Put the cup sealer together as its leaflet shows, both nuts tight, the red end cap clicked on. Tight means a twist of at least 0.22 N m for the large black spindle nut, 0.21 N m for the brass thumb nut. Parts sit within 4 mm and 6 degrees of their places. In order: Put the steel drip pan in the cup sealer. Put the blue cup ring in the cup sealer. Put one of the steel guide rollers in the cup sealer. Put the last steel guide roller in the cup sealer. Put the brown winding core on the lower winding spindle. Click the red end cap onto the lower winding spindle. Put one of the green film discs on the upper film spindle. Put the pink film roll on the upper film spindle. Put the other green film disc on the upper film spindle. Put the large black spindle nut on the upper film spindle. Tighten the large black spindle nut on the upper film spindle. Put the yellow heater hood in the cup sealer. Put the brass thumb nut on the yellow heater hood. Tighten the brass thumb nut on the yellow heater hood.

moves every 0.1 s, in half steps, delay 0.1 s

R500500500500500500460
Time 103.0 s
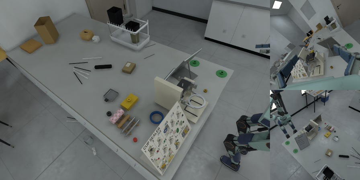C552 R677699469407518532537541583138e710630388

R492502501504496498460
R482506501510490495460
R470512502516484493460
R460514503523478491460
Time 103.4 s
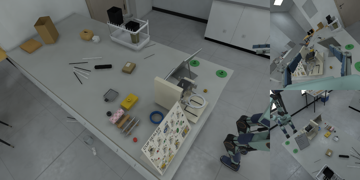C552 R675700469406519529534538586115e711630389

R452516505525474490460
R448518505525474490470
R446520505525476490500
R444520504525476490500
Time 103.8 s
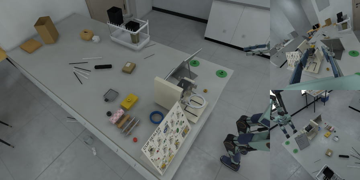C552 R665704470404522515519519596057e713631397

R438522504525476490500
R432524506525476490500
R428524505525476490500
R425526507525476490500
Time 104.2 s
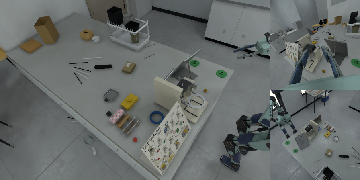C552 R649709472404529499499498600056e713631404

R421528507525476490500
R417530509525478490500
R429524508521482491500
R448518505514488493500
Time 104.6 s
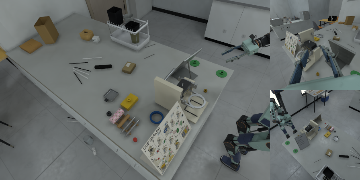C552 R631715473408537488479480596056e711633414

R472510502508494497500
hold
hold
hold
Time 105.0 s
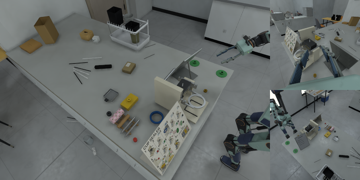C552 R626717474410540485474476594056e710635418

R500500500
hold
B504495500
B511488500
B519481500
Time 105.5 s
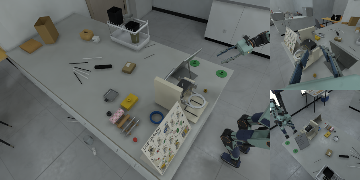C552 R626717474409540486475476594056e710635419

B525475500
B528471500
R500500502 B530468500
B530468500
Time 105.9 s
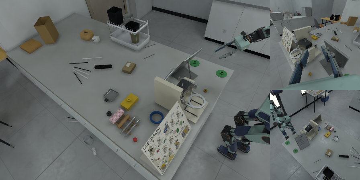C552 R627717489409540486475476594056e710634433

B529470500
B526474500
B521479500
B514485500
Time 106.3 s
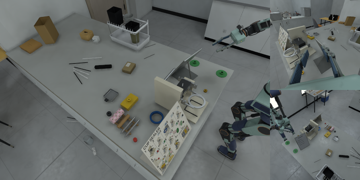C552 R627717508409540486475476594056e711635451

B507492500
hold
hold
hold
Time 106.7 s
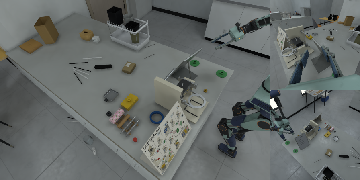C552 R628717514410540486475476594056e711635457

hold
R498502500
R482508499504494498500
R462514500510488495500
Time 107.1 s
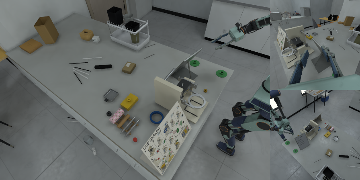C552 R627717513410540486474476593056e711635457

R442522502516484493500
R432526504521482491500
R427526507521480491500
R427526507521480491500
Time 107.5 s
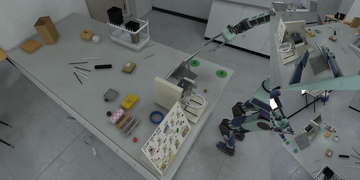C552 R616722513414546480463467587056e708637464

R434524506521482491500
R442520504520482493500
R458514503514486495500
R474508504510492497500
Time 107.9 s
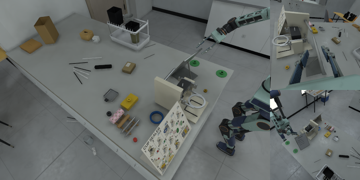C552 R600727515421556474446457573056e701642472

R488502501
hold
hold
R500500502
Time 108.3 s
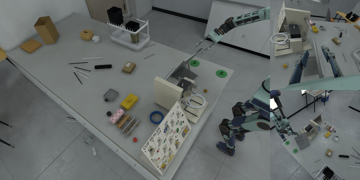C552 R598728515422558474444456570056e699643474

hold
hold
hold
R490518501
R480536503500500498500
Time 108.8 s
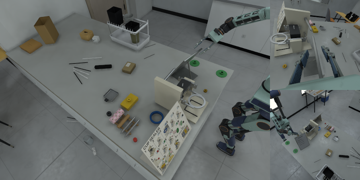C552 R598728515422557475444456570056e699643474

R470550504
R466554506
R470548504
R476540502500500500500
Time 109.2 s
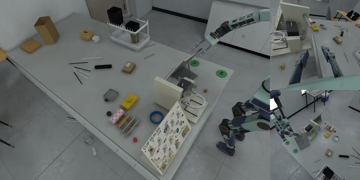C552 R592738516423558474444456570056e695648480

R482530503
R486522503
R492512501
hold
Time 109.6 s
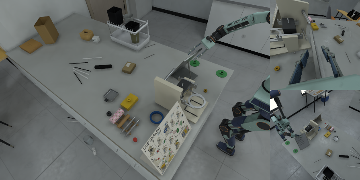C552 R588745517423558474443456570056e691652485

hold
R502498500500500500460
R500500500500500500460
R500500500500500500460
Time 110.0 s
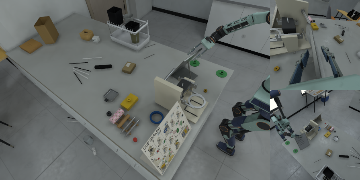C552 R587745517423558474444456570054e691652485

R500500500500500500460
R500500500500500500469
hold
hold
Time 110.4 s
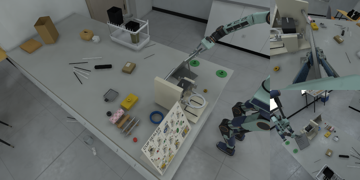C552 R587745517423558474444456570014e691652485

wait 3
R500494500
R500486500
R500480500
R500478500
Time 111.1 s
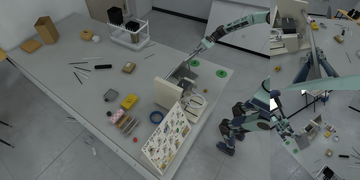C552 R587744517423559474443457571014e691652485

R500484500
hold
hold
hold
hold
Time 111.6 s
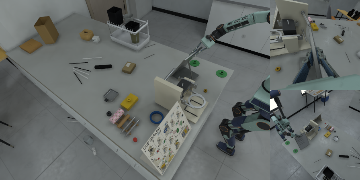C552 R587742517423558474443457570014e691651483

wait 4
R487486515502506502500
R472478532502514502500
R461480548504518502500
R456482555504522502500
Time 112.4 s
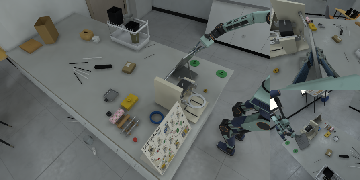C552 R584740520422559477446458573014e690651483

R452488561502524502500
R450492561502524504500
R448496563504526504500
R450496565504526502500
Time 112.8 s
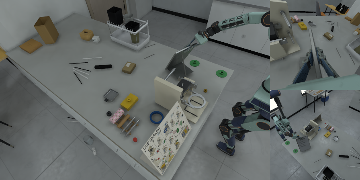C552 R575738531420559489457458580014e684655485

R450494563504524502500
R448494563504526502500
R450494563504526502500
R450494563504526502500
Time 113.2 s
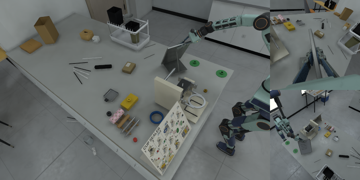C552 R563739545419559504473457586014e675661486

R450494565504526504500
R450494565504526502500
R454498559504524502500
R457502551506520504500
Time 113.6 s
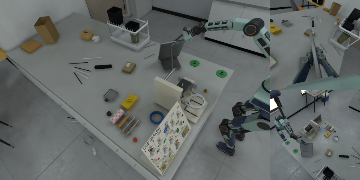C552 R551739561423560521492458590014e663670486

R467510540506516504500
R478514527504512502500
R489512511504508500500
R496510500
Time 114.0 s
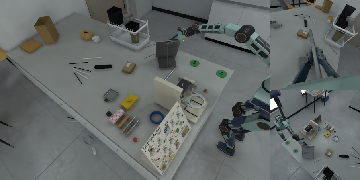C552 R543743569425559530503457590014e654680486

R501510492
R501508490
hold
hold
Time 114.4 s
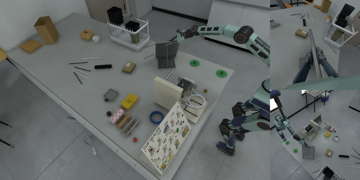C552 R542745568426558533504456590014e654680485

hold
R502502500500500500540
R500502500500500500540
R500502500500500500540
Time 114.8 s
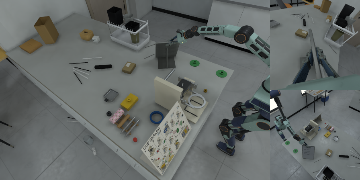C552 R542745568426558533504455589013e654680485

R500504500498500500535
hold
hold
hold
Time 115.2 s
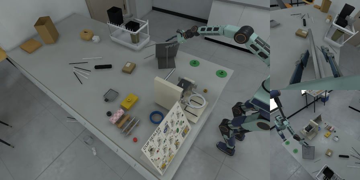C552 R542746568426558532505456590053e654680485

hold
R506488494
R515466483
R524446473
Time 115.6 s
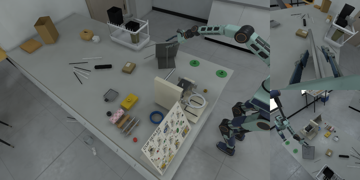C552 R543744567426558532505456590056e654679485

R528438468500500500500
R526442470
R520452475
R513470485
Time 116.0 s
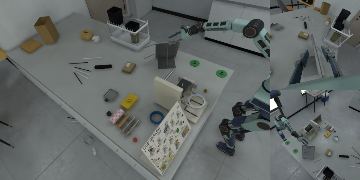C552 R549731561425558533505456589056e660666479

hold
hold
hold
hold
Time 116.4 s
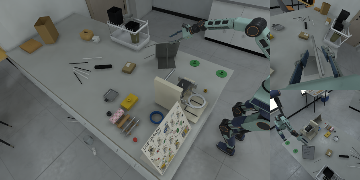C552 R550729559425558533505456590056e661663477

hold
R500500500
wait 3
R500482500
R500466500
R500454500
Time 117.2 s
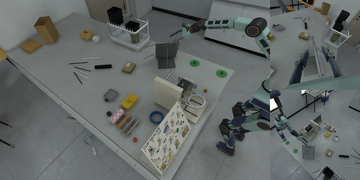C552 R550726559425558532505456590056e661663476

R500454498
R500460500
R500472500
R500486500
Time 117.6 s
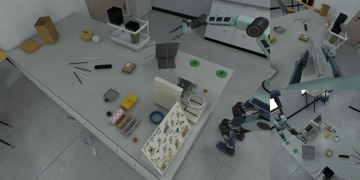C552 R550717559426558533505456590056e661661474

hold
hold
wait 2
B500502500
B499503500
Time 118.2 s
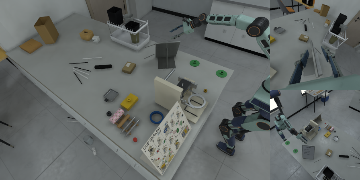C552 R550716559426558532505456590056e661660473

B499504500
B499505501
B500507501
B499508501
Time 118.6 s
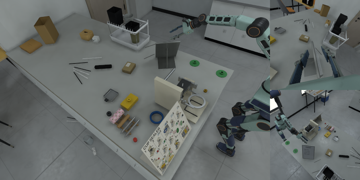C552 R549716557425558532505456590056e660660472

B499509500
B499511500
B499512501
B499513501
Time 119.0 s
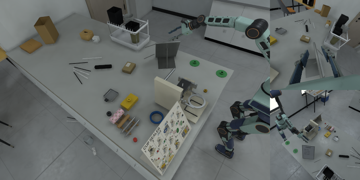C552 R546716554425558532504456590056e658660469

B498515501
B498517501
R498500498 B498517501
B498518501
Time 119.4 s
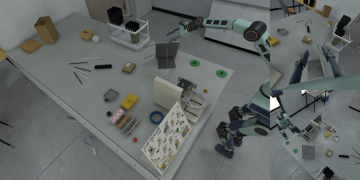C552 R541716548425558532504456590056e653660464

B498519502
B498521502
B498522502
B497524501
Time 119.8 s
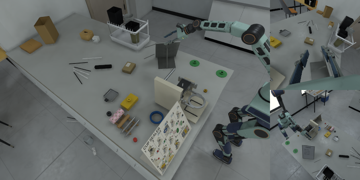C552 R534716540425558532504456590056e648660457

B497524502
B497525502
B497526502
B497528502
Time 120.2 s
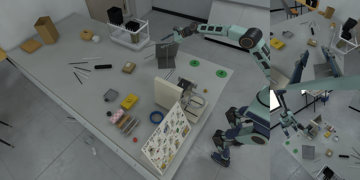C552 R528716532425558531503456590056e641660448

B497529502
B497529502
B497530502
B497531502
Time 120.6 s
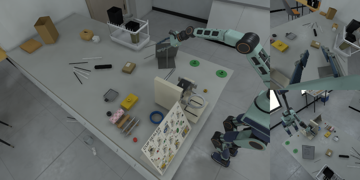C552 R519716521425558531503456590056e632660438

B497532502
B496533502
B496533503
B496535503
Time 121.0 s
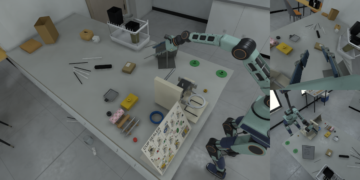C552 R508716508425558530502456590056e623660427

B496535502
B496536502
B496536503
B496538503
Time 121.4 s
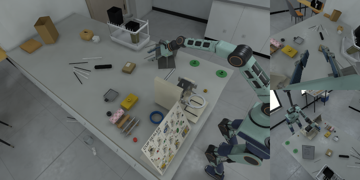C552 R497716494424558530501456590056e613660414

B496538503
B496538503
B496538503
B496539502
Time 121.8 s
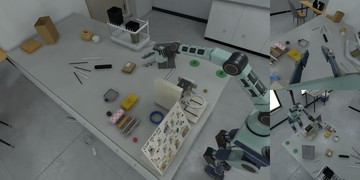C552 R486716479424558529500456590056e602660400

B496540502
B496540503
B495540503
B495540503
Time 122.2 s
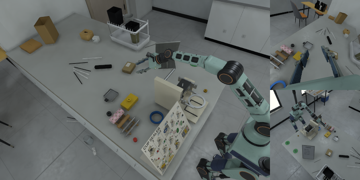C552 R475716466424558528500456590056e591660386

B496540503
B496541503
B496541503
B495541503
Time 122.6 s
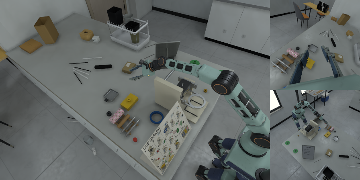C552 R462716448424558528499456590056e580660371

B495541503
B495541503
B496540503
B496540503
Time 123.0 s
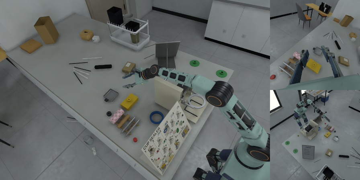C552 R450716431423558527498456590056e569660356

B496541503
B496541503
B495541503
B495540502
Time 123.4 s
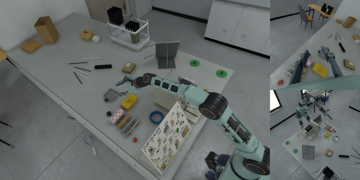C552 R438716415423558526497456590056e558660341

B496539502
B496539503
B496539503
B496538503
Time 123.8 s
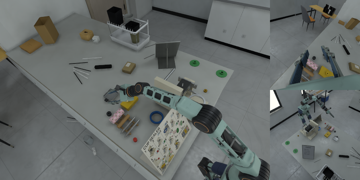C552 R429716401423558526497456590056e547660326

B496537503
B496537503
B496537502
B496536502
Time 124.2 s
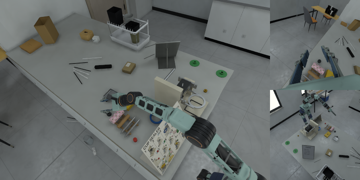C552 R417716384423558525496456590056e538660311

B496536503
B496534503
B496534502
B496533502
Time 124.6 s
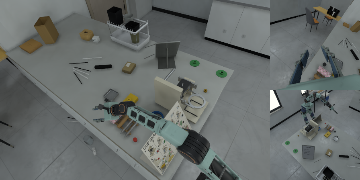C552 R408716371423558524495456590056e528660298

B497532502
B497531502
B497530502
B496530503
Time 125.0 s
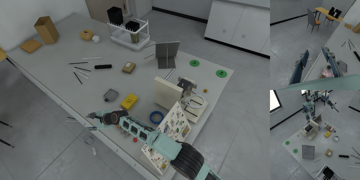C552 R400716359422558524495456590056e520660286

B497529502
B497528502
B497526502
B497525502
